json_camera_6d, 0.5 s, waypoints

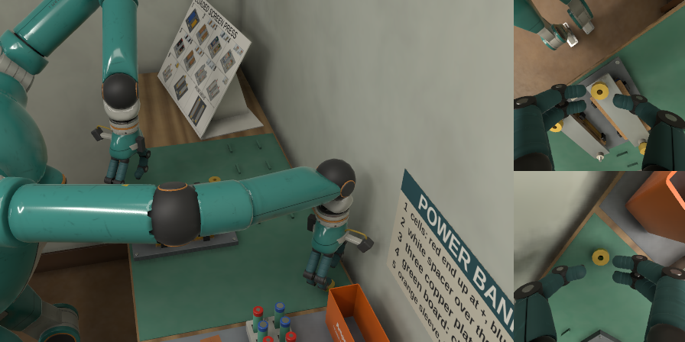R 139 203 1154, 2 80 59, -52 52 -68, 33, tips 0 -26 130, 12 24 131, -12 25 131. L -280 30 1319, -2 82 58, 40 -52 75, 33, tips 0 26 130, 12 -24 130, -12 -24 131. Base. Camera 1690, 1 -82 -58
{"right": {"position": [0.139, 0.203, 1.154], "rotation": [0.853, 0.297, -0.430, -0.522, 0.516, -0.680], "gripper": 0.033, "thumb": [0.000, -0.026, 0.130], "index": [0.012, 0.024, 0.131], "middle": [-0.012, 0.025, 0.131]}, "left": {"position": [-0.280, 0.030, 1.319], "rotation": [-0.917, -0.245, 0.314, 0.398, -0.523, 0.754], "gripper": 0.033, "thumb": [0.000, 0.026, 0.130], "index": [0.012, -0.024, 0.130], "middle": [-0.012, -0.024, 0.131]}, "base": [0.000, 0.000, 0.000]}

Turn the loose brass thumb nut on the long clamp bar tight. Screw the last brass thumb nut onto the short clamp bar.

{"right": {"position": [0.142, 0.214, 1.160], "rotation": [0.853, 0.280, -0.440, -0.520, 0.528, -0.672], "gripper": 0.033, "thumb": [0.000, -0.026, 0.130], "index": [0.012, 0.024, 0.131], "middle": [-0.012, 0.024, 0.131]}, "left": {"position": [-0.280, 0.038, 1.324], "rotation": [-0.917, -0.245, 0.314, 0.398, -0.522, 0.754], "gripper": 0.028, "thumb": [0.000, 0.023, 0.129], "index": [0.012, -0.023, 0.129], "middle": [-0.012, -0.022, 0.130]}, "base": [0.000, 0.000, 0.000]}
